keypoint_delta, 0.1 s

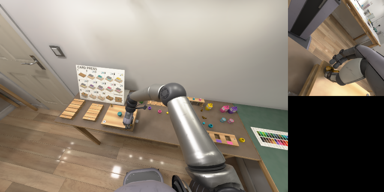R -93 621 282, 0 100 0, -38 0 -92, 17, tips 13 25 105, 20 54 105, 5 54 105, -8 34 56. Base. Head -5 49. Camera 1493, 0 75 66, 100 0 0

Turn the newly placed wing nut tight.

R499501499520499487479499511t500500499i500500500m500500500r500500500 B500500500
